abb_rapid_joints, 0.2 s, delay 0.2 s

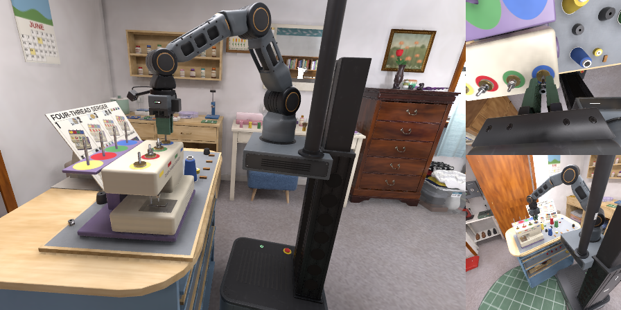R joints -46 29 92 0 58 37, 399 353 244, 0 0 -100, 16 -99 0, 13. Torso joints 579. Base. Camera 71 964 406, 18 -93 -33, -98 -20 5
MoveAbsJ [-46.2,29.3,92.4,-0.2,58.5,36.8], vmax, fine, tool0;
g_MoveTo 12.9;
Set_torso [578.6];
Set_base [0.0,0.0,0.0];

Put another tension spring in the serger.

MoveAbsJ [-46.2,30.0,92.8,-0.2,57.3,36.8], vmax, fine, tool0;
g_MoveTo 0.0;
Set_base [-0.1,0.3,0.0];
